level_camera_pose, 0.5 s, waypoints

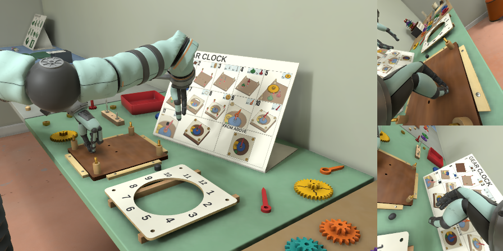R -29 308 901, 0 100 0, 7 0 100, 30, tips 13 18 104, 18 60 106, 4 61 106. L -289 436 970, 0 100 0, -88 0 48, 0, tips 12 -29 104, 14 -42 105, 5 -37 57. Base. Camera 461, -1 36 93, 100 2 0
R493577475500600500507500600030t500500500i500500500m500500500 L428609492500600500412500548000t500500500i500500500m500500500 B500500500

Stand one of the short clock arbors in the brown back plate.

R493577476500600500507500600030 L428612493500600500412500548000t501493498i501505499
